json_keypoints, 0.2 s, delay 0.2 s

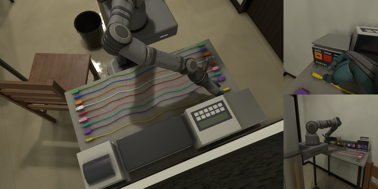R 509 247 52, -1 67 -75, 100 1 0, 7, tips 12 25 104, 13 53 105, 5 37 63. Base. Camera 732 -175 974, -34 9 -94, 37 93 -5
{"arm": {"points": [509.9, 166.9, 141.8, 495.8, 246.7, 52.2, 522.5, 246.8, 52.2], "thumb": [12.3, 25.5, 104.4], "index": [13.0, 52.7, 105.2], "middle": [5.3, 36.8, 62.9]}, "base": [0.0, 0.0, 0.000]}

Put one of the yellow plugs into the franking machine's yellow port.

{"arm": {"points": [511.1, 165.6, 135.0, 497.3, 245.8, 45.8, 524.1, 245.9, 45.7], "thumb": [12.1, 26.0, 104.6], "index": [12.4, 52.6, 105.3], "middle": [5.2, 36.7, 63.0]}, "base": [-0.1, 0.1, 0.000]}
